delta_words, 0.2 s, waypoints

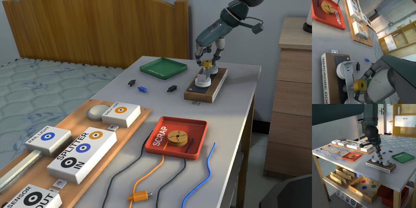R 136 356 869, -5 96 27, -98 0 -18, 15, tips 15 26 124, 16 68 125, 7 44 63. Camera 447, -4 50 87, 100 8 0

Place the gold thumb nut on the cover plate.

R right 2 down 8 away 1 tipaway 0 close 15t501510498i501491498m500500500
